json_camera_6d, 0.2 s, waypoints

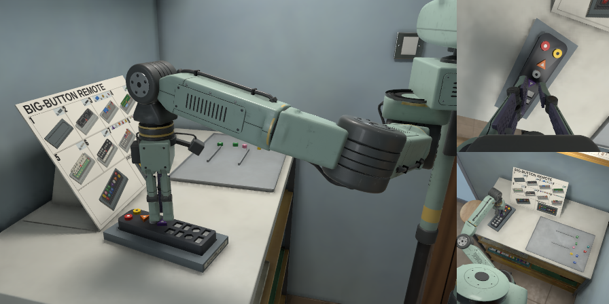R -129 110 710, 0 94 34, -4 -34 94, 21. Camera 419, 0 -94 -34
{"arm": {"position": [-0.129, 0.110, 0.710], "rotation": [-0.999, 0.018, -0.037, -0.041, -0.336, 0.941], "gripper": 0.021}}

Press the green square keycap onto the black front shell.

{"arm": {"position": [-0.125, 0.085, 0.726], "rotation": [-0.997, -0.021, 0.069, 0.072, -0.335, 0.939], "gripper": 0.024}}
